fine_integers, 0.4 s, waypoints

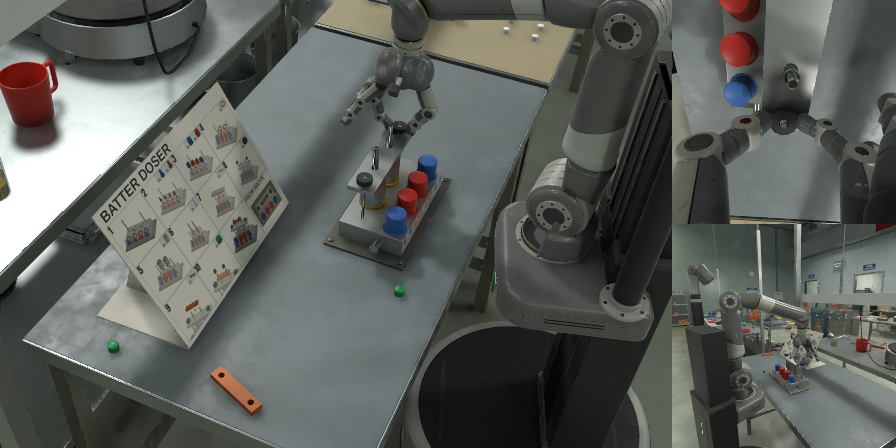R 388 -155 982, 0 0 -100, 97 -23 0, 25, tips 0 -25 176, 30 104 172, 0 23 178, -30 104 172. Base. Camera 371 1246 2017, 7 -72 -69, -99 -13 3
38754,-15519,98186,24629,19465,64,2457,0,-2522,17555,3034,10410,17201,0,2265,17753,-3034,10416,17190,0,0,0

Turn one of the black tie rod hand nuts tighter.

38766,-15511,98203,24695,19383,52,2505,0,-2689,17560,3034,10583,17102,0,2438,17769,-3034,10591,17089,0,0,-1
